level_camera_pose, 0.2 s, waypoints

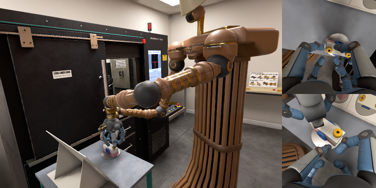R -245 605 1019, -5 70 -71, -67 50 55, 15, tips 0 0 179, 35 0 132, 0 34 132, -34 0 132. L -210 531 927, -1 100 0, -96 -1 -29, 51, tips 0 35 179, 35 0 179, 0 -35 179, -34 0 179. Base. Camera 1492, -1 22 98, 100 5 0
R439651505495570429433550555015t500500500i500500500m500500500r500500500 L448633482499600500404499471051t500500500i500500500m500500500r500500500 B500500500

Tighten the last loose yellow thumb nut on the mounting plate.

R439652504495571429433550555013t500501499 L448626482499600500405500468051
